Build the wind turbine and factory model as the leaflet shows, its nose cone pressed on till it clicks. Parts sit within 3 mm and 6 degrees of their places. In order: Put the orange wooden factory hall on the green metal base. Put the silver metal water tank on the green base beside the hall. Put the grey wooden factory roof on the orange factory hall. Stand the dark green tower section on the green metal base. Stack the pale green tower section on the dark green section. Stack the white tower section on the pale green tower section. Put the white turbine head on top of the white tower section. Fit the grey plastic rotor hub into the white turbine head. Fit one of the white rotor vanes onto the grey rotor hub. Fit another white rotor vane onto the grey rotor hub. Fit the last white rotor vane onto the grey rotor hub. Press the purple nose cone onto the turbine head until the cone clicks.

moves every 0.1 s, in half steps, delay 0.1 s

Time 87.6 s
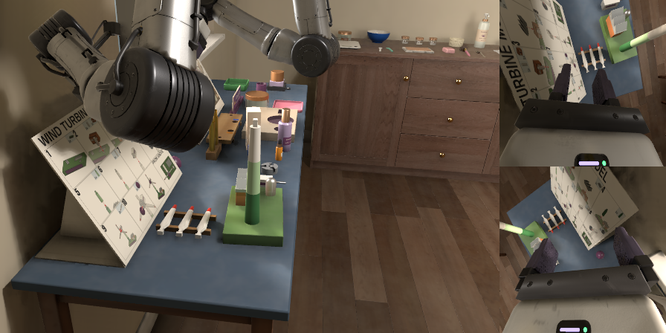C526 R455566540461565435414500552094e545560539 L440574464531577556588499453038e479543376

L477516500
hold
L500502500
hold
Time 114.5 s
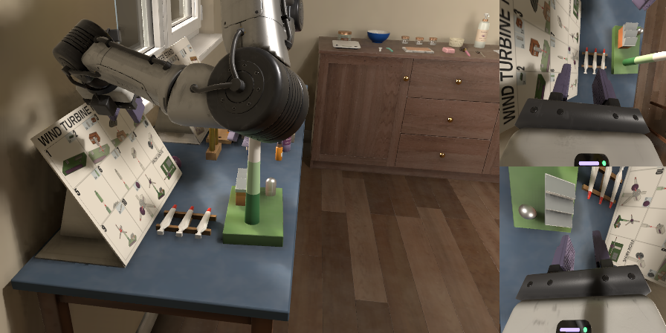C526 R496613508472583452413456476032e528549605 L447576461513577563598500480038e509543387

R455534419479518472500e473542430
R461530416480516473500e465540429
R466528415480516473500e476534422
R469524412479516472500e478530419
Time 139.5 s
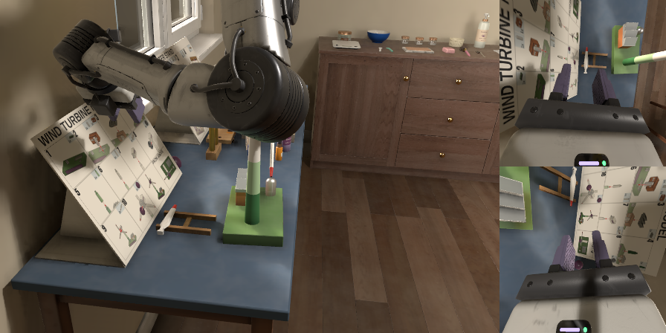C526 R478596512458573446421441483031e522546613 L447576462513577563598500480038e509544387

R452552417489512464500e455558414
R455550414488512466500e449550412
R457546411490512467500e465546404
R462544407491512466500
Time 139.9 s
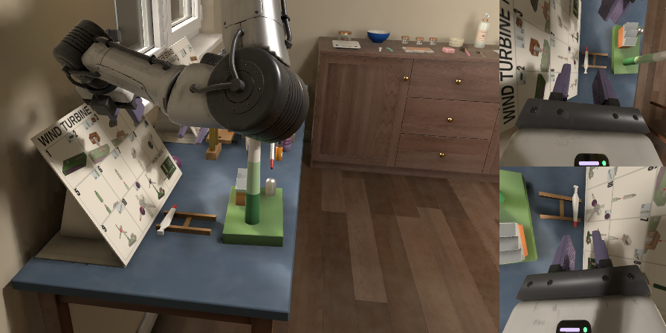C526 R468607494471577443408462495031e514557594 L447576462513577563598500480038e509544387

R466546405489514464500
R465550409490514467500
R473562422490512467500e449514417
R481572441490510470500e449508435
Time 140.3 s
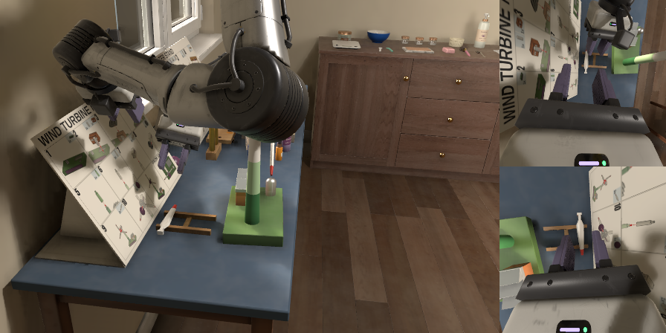C526 R461618475485578439401486506031e505562573 L447576461513577563598500480038e509544387

R487568470492510474500e461502456
R497556488494508481500e475500474
R501532498
hold
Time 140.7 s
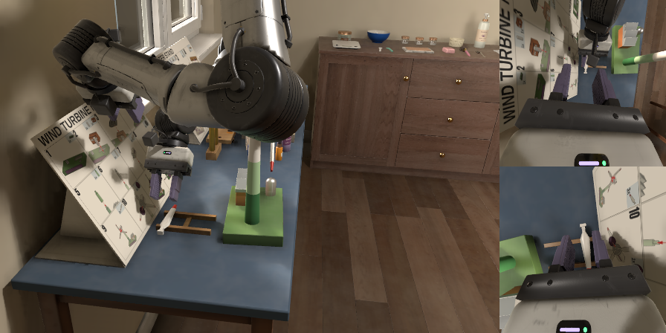C526 R460629470492577436401500512031e498563566 L447576461513577563598500480038e509544387

hold
hold
hold
hold
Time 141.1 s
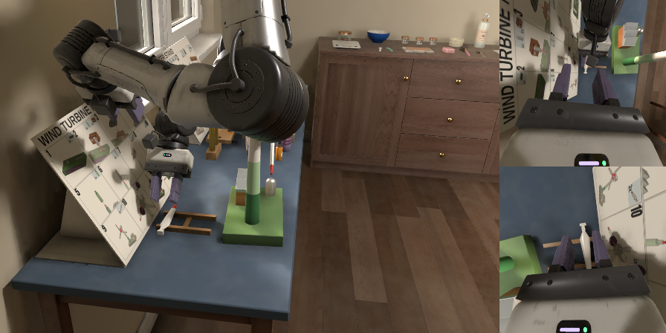C526 R460629470492577436401500512031e499563566 L447576461513577563598500480038e509544387

hold
hold
hold
hold
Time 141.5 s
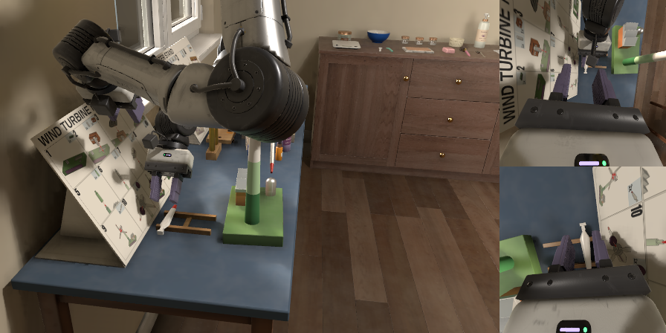C526 R460629470492577436401500512031e499563567 L447576461513577563598500480038e509544387

hold
R500516500
R500534500
R500548500
R501554498
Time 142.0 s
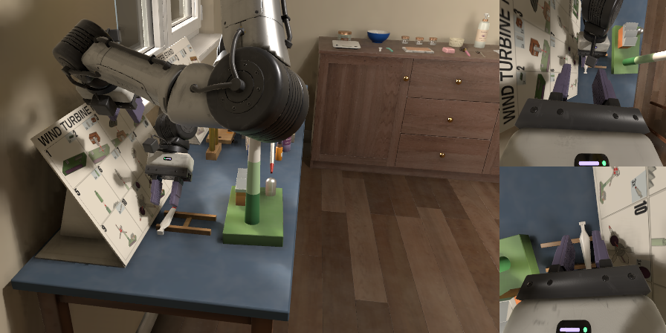C526 R460634470492577436401500512031e497563564 L447576461513577563598500480038e509544387

R502550501
R502538501
R499520502
hold
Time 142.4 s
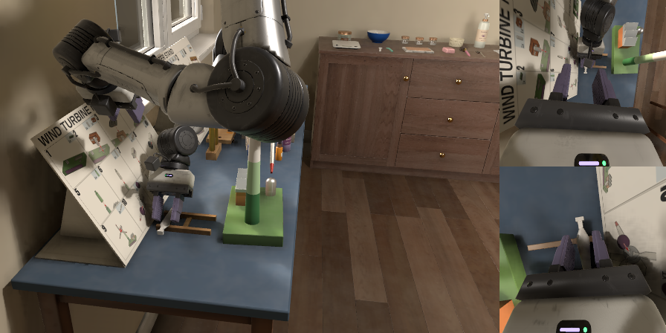C526 R460643470492577436401500512031e495562560 L447576461513577563598500480038e509544387

hold
hold
R500500500500500500478
hold
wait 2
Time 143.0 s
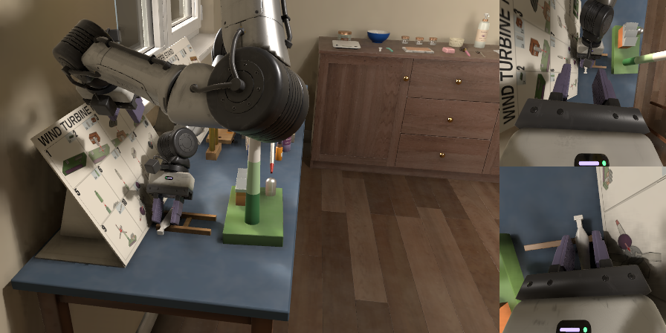C526 R460643470492577436401499512026e495562560 L447576461513577563598500480038e509544387

hold
hold
R502488501500498500491
R503466502500498500491e508500523
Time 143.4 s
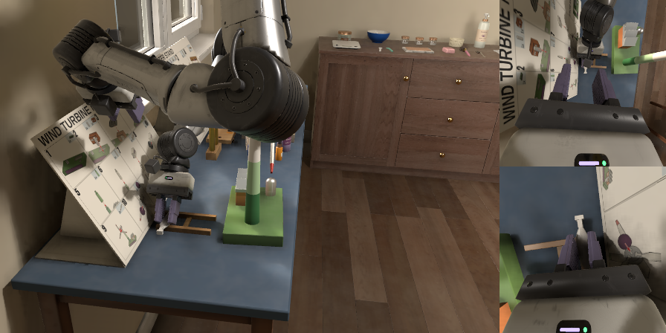C526 R460643470492577436401499511019e495562561 L447576461513577563598500480038e509544387

R514452518505494504500e521502543
R526448542511488508500
R541452565516484515500
R553458582521480518500
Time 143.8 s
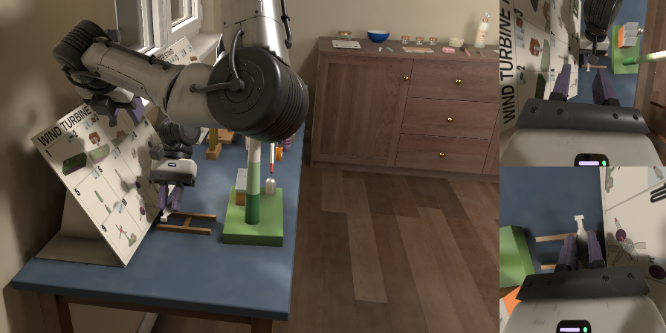C526 R464633476493580440400495505019e502562572 L447576461513577563598500480038e509544387

R560464590523478520500e547484587
R561466593523478520500e541478588
R558466593521478518500e541474585
R561466593522478517500e543470582
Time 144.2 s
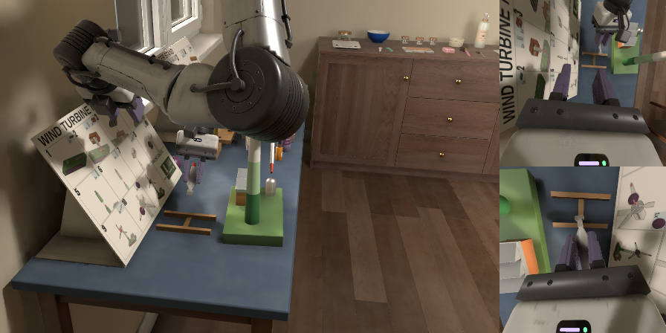C526 R475625494489587452402482488019e511558590 L447576461513577563598500480038e509543387

R561466593523478520500e542464581
R561464593523476520500e541460578
R561464593523476520500e541456575
R559464594523478520500e541450573
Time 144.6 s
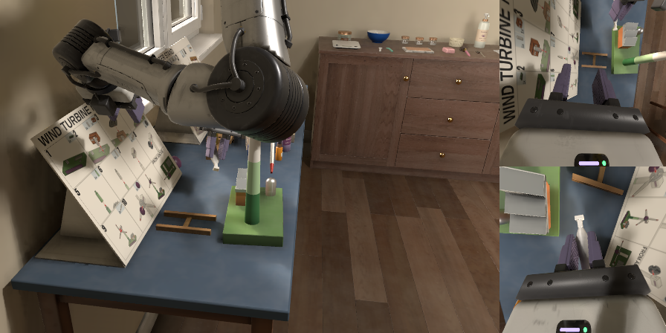C526 R488618513484592464409472469019e520550607 L447576461513577563598500480038e509544387

R563464589523478520500e541446568
R568462586523478520500e543444562
R575460573523478520500e546446552
R585458561523478520500e550450540
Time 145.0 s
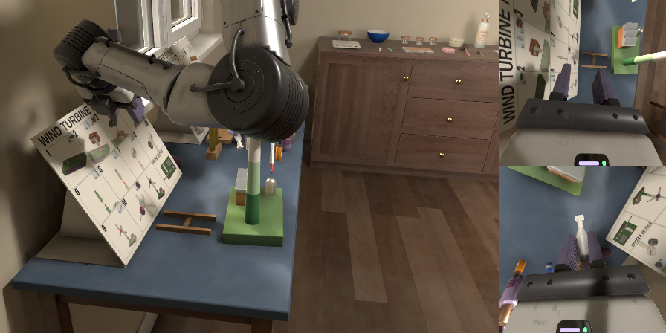C526 R501610532476594476420467451019e529539620 L447576461513577563598500480038e509543387

R593458542523478520500e555458523
R598458526523478520500e558466509
R598456506523478520500e562480491
R595454486523478520500e564492475
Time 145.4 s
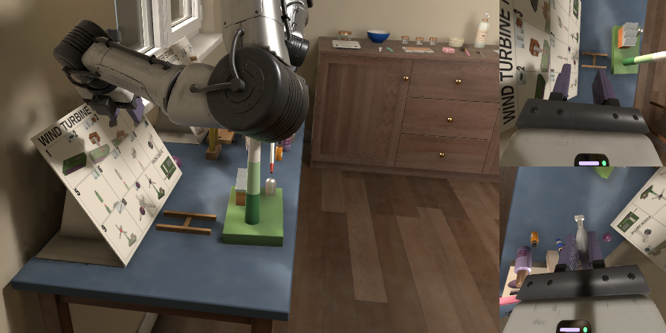C526 R520601540466593487434466433019e541531623 L447576461513577563598500480038e509543387

R580452460523480520500e563508452
R561450435521480518500e561522431
R535452414521478518500e555536413
R513456402524478518500e545544399
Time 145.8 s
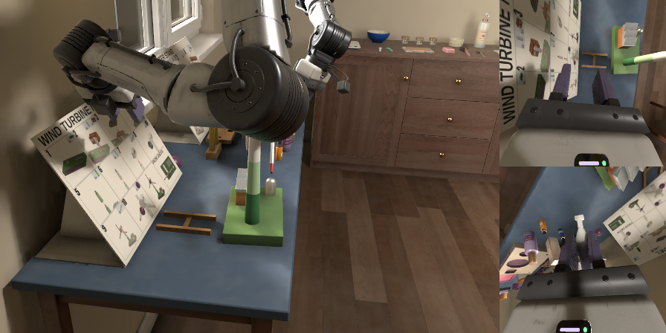C526 R536591530455589495450470419019e553535610 L447576461513577563598500480038e509544387

R496458395523478520500e537544390
R489458394521478518500e529540387
R489458394521478518500e522534387
R489458394523478520500e516528385
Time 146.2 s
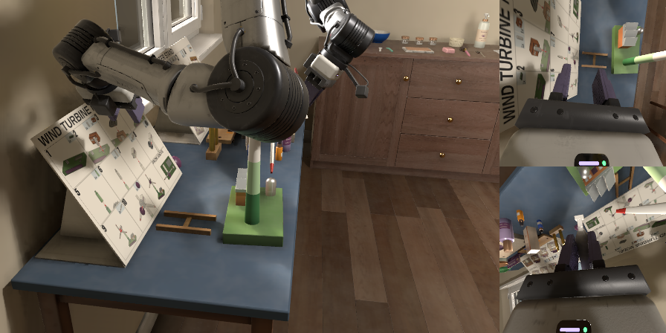C526 R535582509443582501467478408019e560543587 L447576461513577563598500480038e509544387

R487460393523478520500e512522387
R486460395521478518500e511514388
R486460395521478518500e525496394
R487460398520478517500e522488397
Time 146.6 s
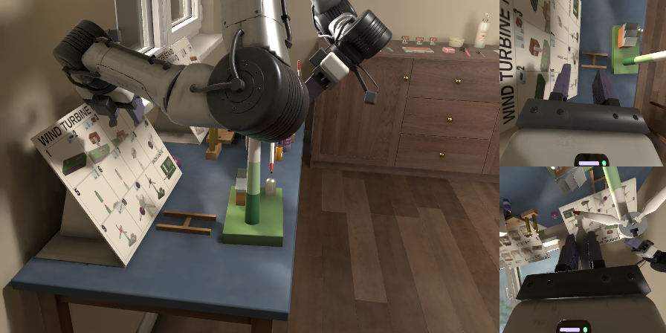C526 R532573487432573504485491402019e563546564 L447576461513577563598500480038e509544387

R482466414518482516500
R471476441513486512500
R470488470508490509500
R476494489
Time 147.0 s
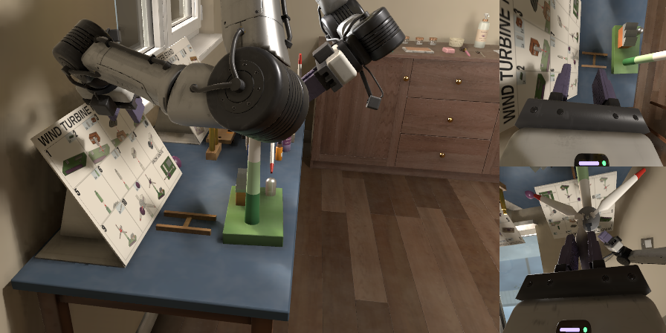C526 R528567471424565504497502400019e563545550 L447576461513577563598500480038e509544387

R481500498
R484500501
R487500500
R489500502
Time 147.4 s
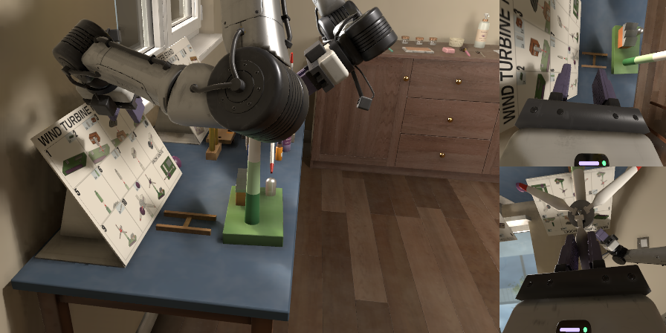C526 R524567470423564503498502400019e561546550 L447576461513577563598500480038e509544387

R492500501
R494500501
hold
hold
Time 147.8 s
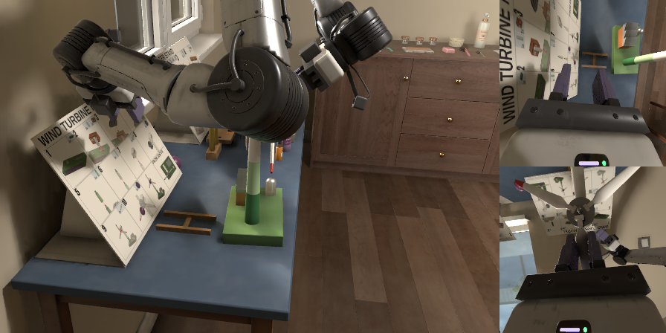C526 R522567470423564503498502400019e561547550 L447576461513577563598500480038e509544387

hold
R498500499
R497500498
R494500498
R493500500
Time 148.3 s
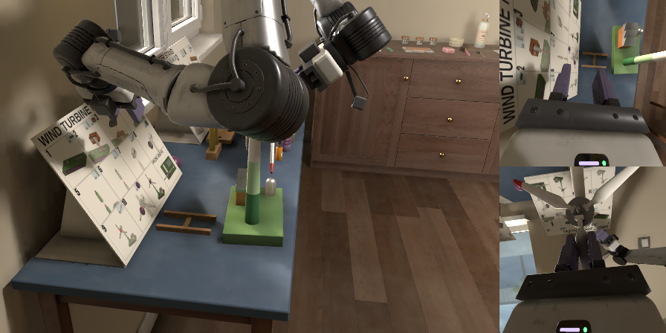C526 R522567470424564503498502400019e561547550 L447576461513577563598500480038e509544387

R492500501
R493500500
R493500500
R493500500
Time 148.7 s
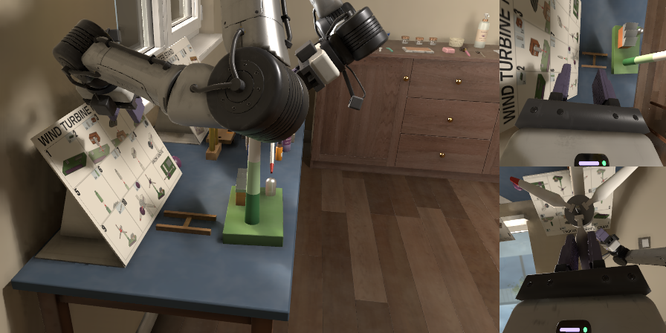C526 R520567470424564503498502400019e560547550 L447576461513577563598500480038e509544387

R490500500
R490500500
R489500502
R489500502
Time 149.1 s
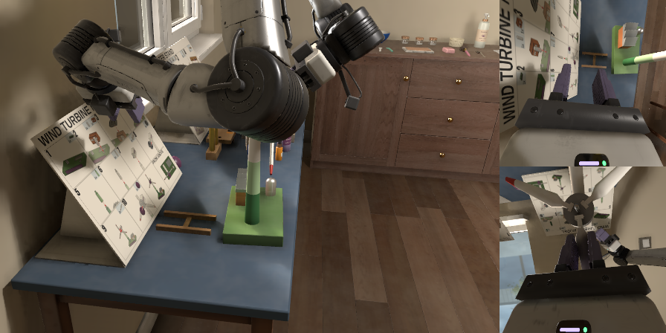C526 R518567470424564503498502400019e559548550 L447576461513577563598500480038e509544387

hold
hold
hold
hold
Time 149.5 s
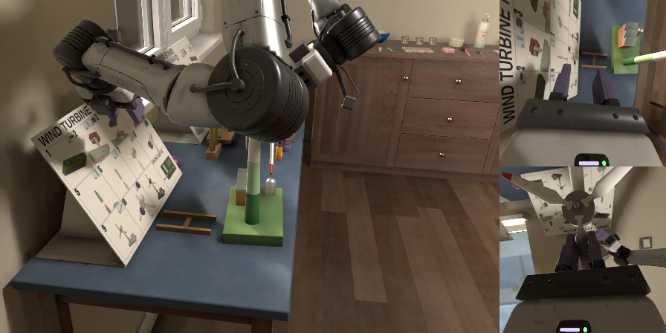C526 R517567470424564503498502400019e559548550 L447576461513577563598500480038e509544387

R501500498500500500516
R503500500
hold
hold
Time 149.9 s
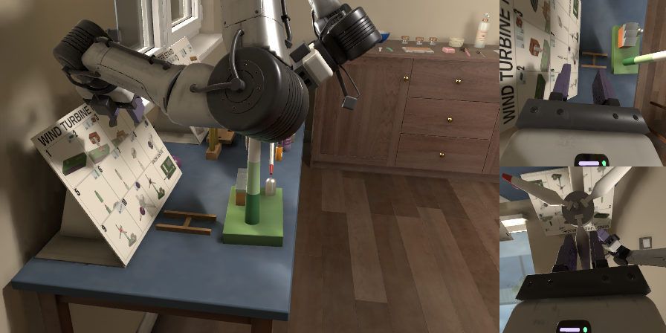C526 R518567470424564503498502400033e559548550 L447576461513577563598500480038e509544387

hold
hold
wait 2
R522500501
R542502507497502498500e513492510
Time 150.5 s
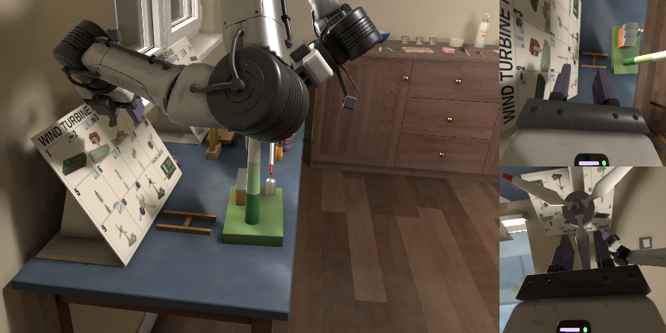C526 R519567470423564503498502400035e560547550 L447576461513577563598500480038e509544387

R551508525490508493500
R541518548485514486527
R527526570480520483500
R515532584479524482500
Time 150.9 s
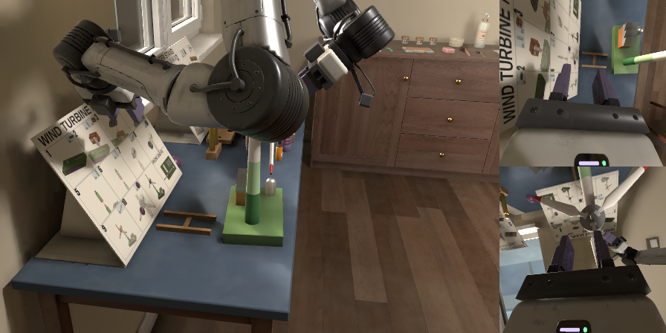C526 R528570479429571503489493401035e564545559 L447576461513577563598500480038e509543387

R505534591477524480500e499496592
R497534590476524479500
R490536590477524480500
R484538588477524480500
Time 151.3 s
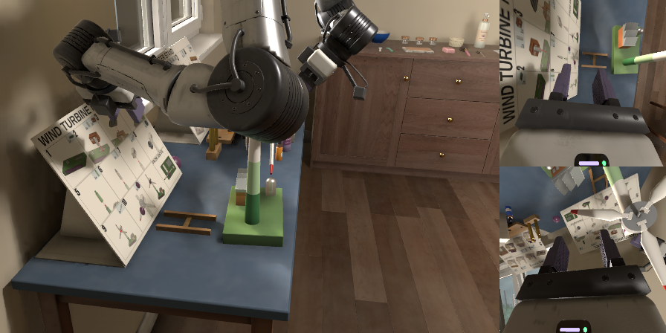C526 R527577498441581501470480407061e563544578 L447576461513577563598500480038e509544387

R481538586477522480500e474486595
R473538582477522480500e468486593
R467538580477524480500e463482590
R463540577476524479500
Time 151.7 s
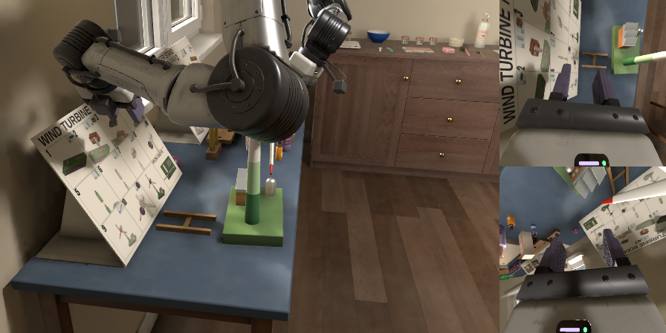C526 R522585515453588496452470418062e557540598 L447576461513577563598500480038e509544387

R455540574476524479500
R450540567477524480500
R443540563478522479500
R438540556476522479500e441484563
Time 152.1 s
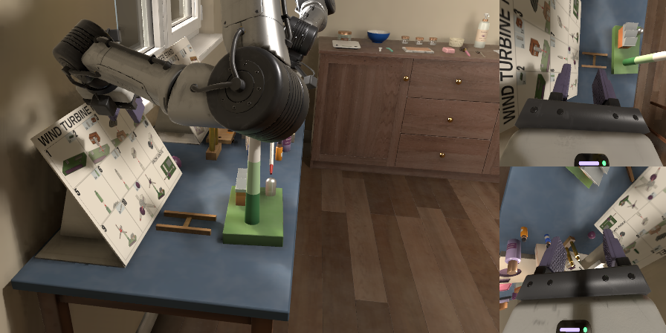C526 R512594529465593487434466433062e547536613 L447576461513577563598500480038e509543387

R432538551476522479500e435486557
R428536546477524480500e437486548
R425536541477524480500
R423538537476522479500
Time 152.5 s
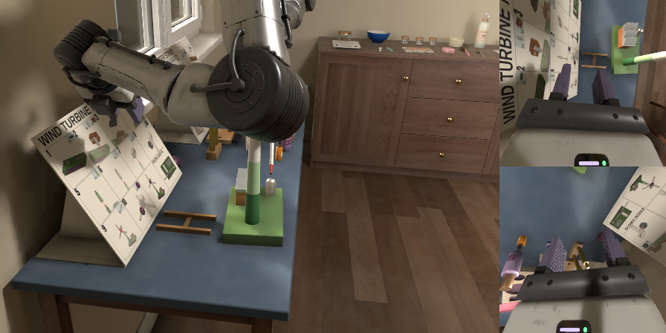C526 R497601539475594476419467452062e535533624 L447576461513577563598500480038e509543387

R420536530476522479500
R416534525476524479500
R414532521476524479500
R414530518476522479500e432504511
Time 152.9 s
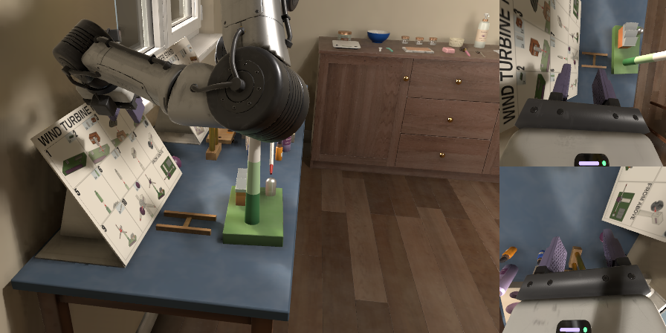C526 R480609545484592463408473472062e523533628 L447576461513577563598500480038e509543387

R414530515477522478500e430504507
R414530515477524478500e432506501
R415532514476524479500e435508494
R419538512477522480500e437512488
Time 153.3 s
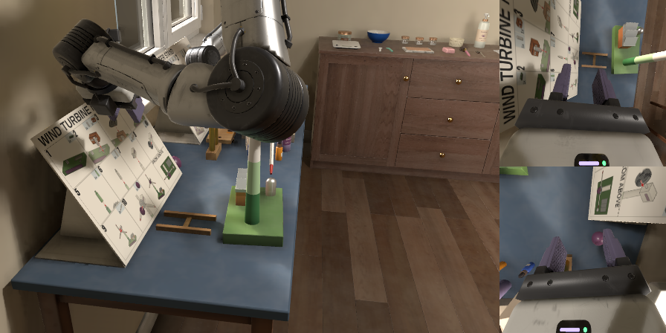C526 R462615548491586450402484492062e508534628 L447576461513577563598500480038e509544387

R428550509477522480500
R445562507477522480500
R469560504482520484500
R487546500487514490500
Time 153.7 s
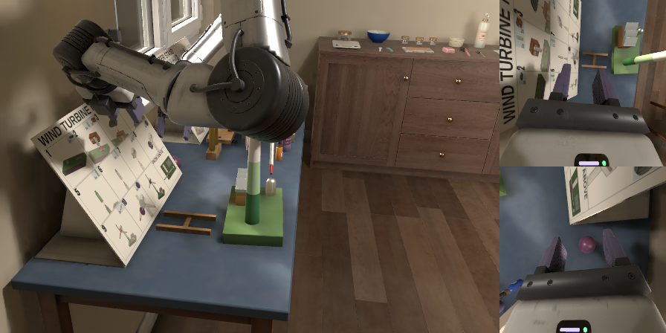C526 R450627550493578438400497508062e499539622 L447576461513577563598500480038e509543387

R498526499494508495500
hold
hold
hold
hold
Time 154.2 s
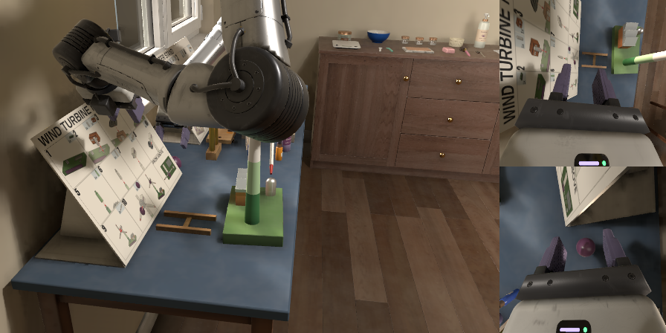C526 R450630550492577436401500512062e499541620 L447576461513577563598500480038e509543387

R502516501
R502534501
R501548498498498499500
R501554498
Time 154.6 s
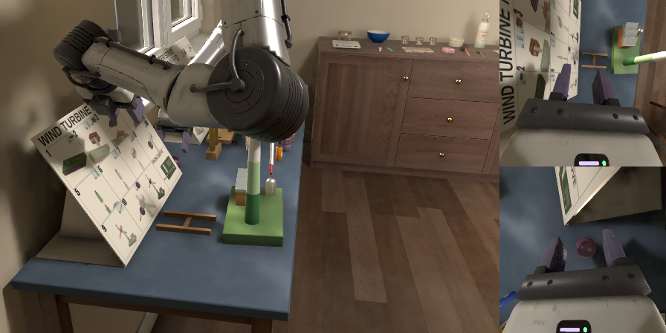C526 R450636550493577436401500511062e498544617 L447576461513577563598500480038e509543387

R500548500
R503538500
R500522500
hold
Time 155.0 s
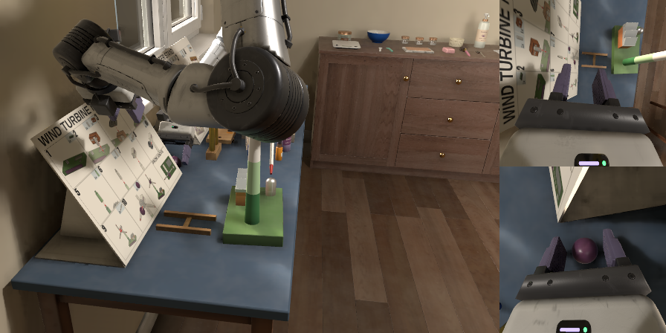C526 R450644549493576436401500511062e498548610 L447576461513577563598500480038e509543387

hold
hold
R499500502500500500471
hold
R500500500
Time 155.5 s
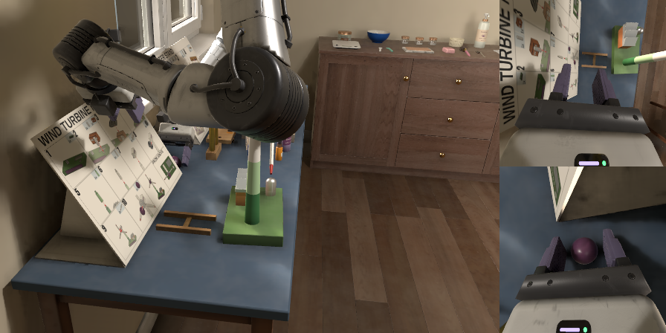C526 R450644550493576436401500511062e498548610 L447576461513577563598500480038e509543387

hold
hold
hold
hold
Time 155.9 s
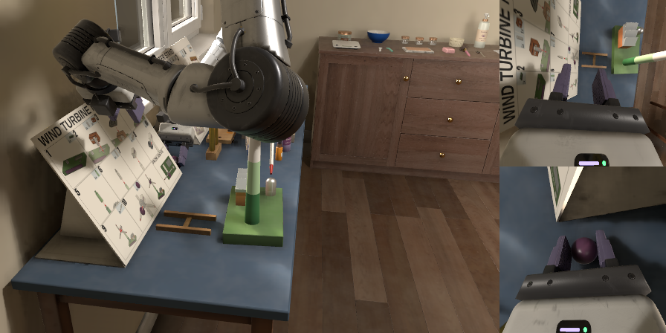C526 R450644550493576436401500511042e498548610 L447576461513577563598500480038e509543387

hold
R500488500500500500490 L504500501501504498510
R500466500 L514498505502512497500
R504438501505498504500 L526496509504522495500
R512414501510492513500 L534494511506530495500
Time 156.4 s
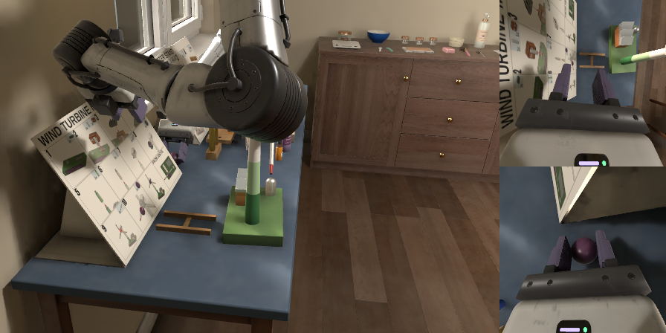C526 R450638549493577437401499510042e499544616 L450576462520575563596498472044e508543387

R528406496514486521500 L542494511507536490500
R550412490516482525500 L543494512507538490500
R569426484517482528500 L545494513507538490500
R584440481518480529500 L546494512507538490500
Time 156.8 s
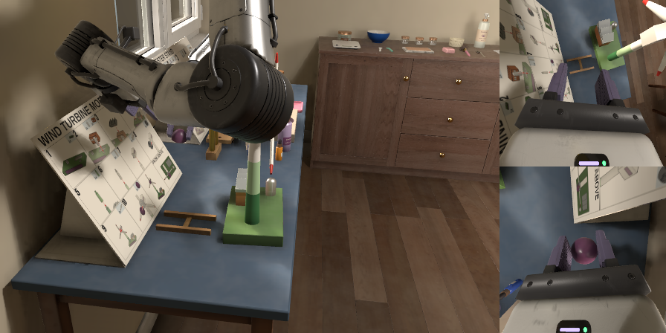C526 R460620548486582445402482498042e508535627 L459575465540570558585495448048e503543386

R591454478518480529500 L544494511507540490500
R595466473520482530500 L543494512507540490500
R597472470520482530500e599494481 L542494511507538490500
R598476466520482530500e596494475 L543494509507538490500e468504503
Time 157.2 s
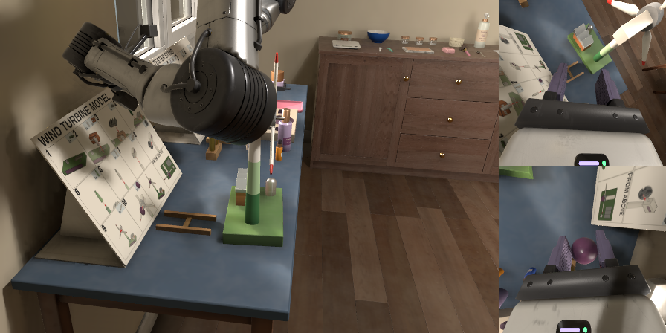C526 R479611543475585454409463481042e528533626 L468573467560564548567493426048e498544387

R591474461520480530500 L543494509509538492500e458500499
R589474454521480528500 L543492509509538492500e450498497
R588472449521480528500 L543492509507538490500e443494500
R583470445520482530500 L540494510507538490500e436494502
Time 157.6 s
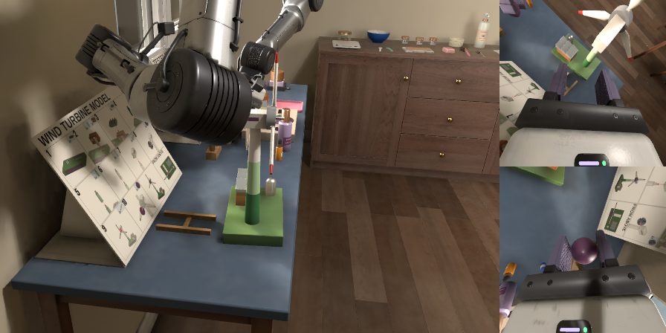C526 R498606534463585463422450462042e548532618 L477572470575558532543494410048e488544387

R580468440518482529500 L538494509507538490500e437494508
R576466435518482529500 L540494507507538490500e439498512
R571464431520480530500 L540496507507538490500e440498517
R568464429520480530500 L541500505507538490500e446502522
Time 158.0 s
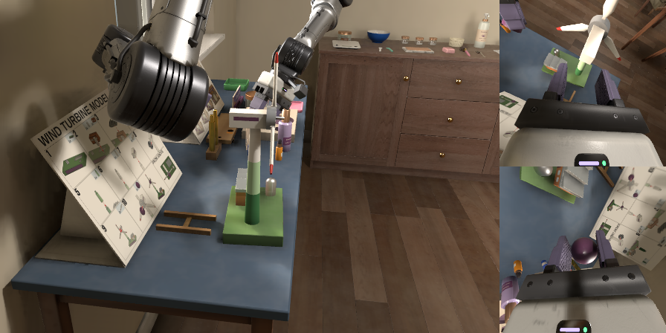C526 R514599520450581468440442445042e565529605 L486571471585551513517497401048e475543389

R566462425521480528500 L535502504507534490500e460504523
R561460421520482530500 L527504500506526492500e467502518
R557460417518482529500 L517504498504516495500e474498511
R554460418518480529500
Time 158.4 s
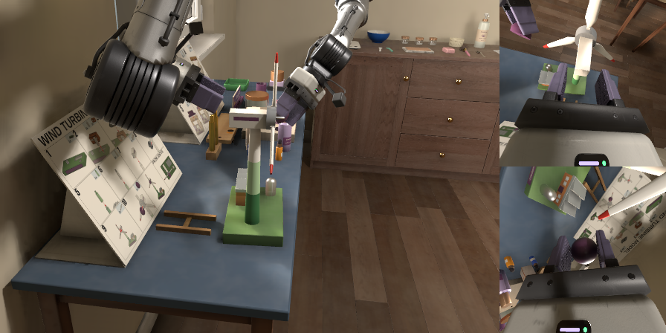C526 R527591504438574472461441430042e577526590 L491572471589546498497501400048e468544393

R552458417518480529500
R549458414518480529500
R533462420518482526500
R506468432516486522500 L500500500
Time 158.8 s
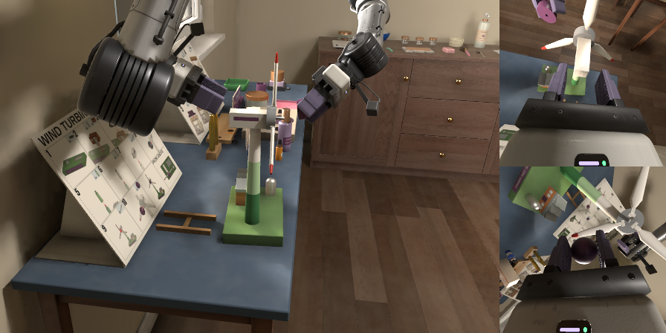C526 R537582487428564472483445418042e582526576 L492572471589546497496501400048e467543393

R479476454511488518500
R461486476511490516500
R463494493507492510500
R480498497504496505500
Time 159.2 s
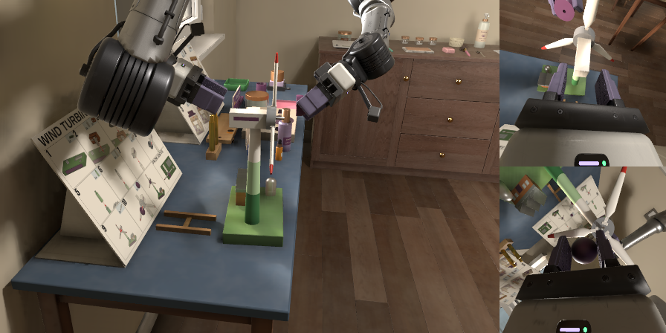C526 R531579480423558472495451413042e581528570 L491572471589546497497501400048e467543393

hold
hold
hold
L514508501
L530516500500500503500
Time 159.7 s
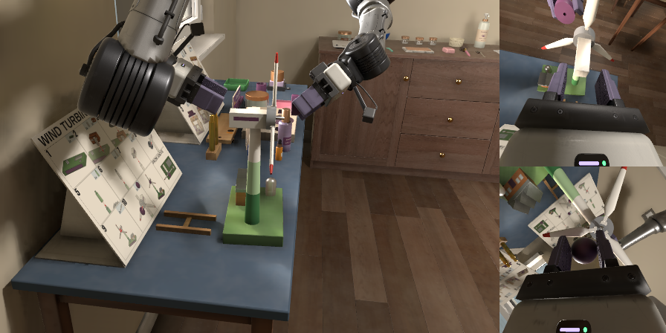C526 R530579480423557472496451413042e581528570 L492572471589546497497501400048e468544393

L543522499
L548524499
L544524498499500502500
L534518501
